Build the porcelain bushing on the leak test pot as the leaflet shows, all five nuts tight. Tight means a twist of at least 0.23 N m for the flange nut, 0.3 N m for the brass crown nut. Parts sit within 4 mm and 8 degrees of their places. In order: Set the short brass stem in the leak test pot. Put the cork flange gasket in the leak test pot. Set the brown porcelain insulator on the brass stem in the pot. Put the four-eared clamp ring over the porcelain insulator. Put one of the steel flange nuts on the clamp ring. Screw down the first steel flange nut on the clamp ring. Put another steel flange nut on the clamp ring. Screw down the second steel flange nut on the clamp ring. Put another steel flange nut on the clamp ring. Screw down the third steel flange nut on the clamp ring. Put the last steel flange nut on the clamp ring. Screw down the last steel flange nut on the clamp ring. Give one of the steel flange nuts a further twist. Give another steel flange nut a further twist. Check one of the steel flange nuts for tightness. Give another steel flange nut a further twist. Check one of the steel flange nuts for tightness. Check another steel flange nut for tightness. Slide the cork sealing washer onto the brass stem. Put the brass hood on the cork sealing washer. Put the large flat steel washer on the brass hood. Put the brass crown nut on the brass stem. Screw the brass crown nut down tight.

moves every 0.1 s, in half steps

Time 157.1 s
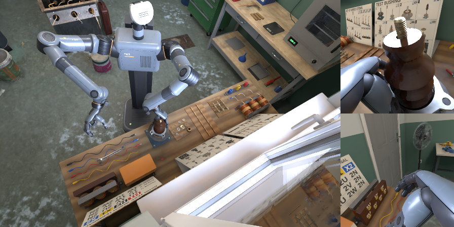C562 R428754348535577447416500445071t517502624i528591625m506591624r487540566e369677431 L522801383492593463401496513060t516505624i528402625m506455563r486457557e551687407

hold
L500502500
L500506500504502498500
L500510500507502497500
L500510500508500499500
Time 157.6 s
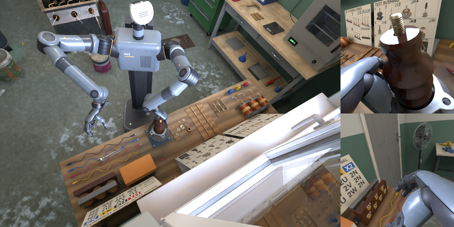C562 R428754348535577447416500445071t517502624i528591625m506591624r487540566e369677431 L522802383492594466401497514060t517505624i528402625m506455563r486457557e551688407

L499510502
L500510500
L500510500
L500510500
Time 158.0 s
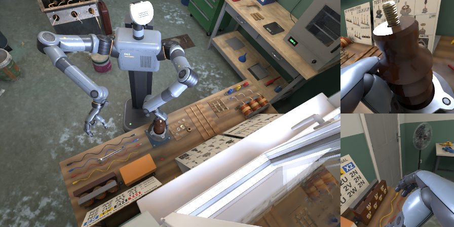C562 R428754348535577447416500445071t517502624i528591625m506591624r487540566e369677431 L522805383493594468401497514060t517505624i528402625m506455563r486457557e550690406

L502512501
L502512501
L500500500
hold
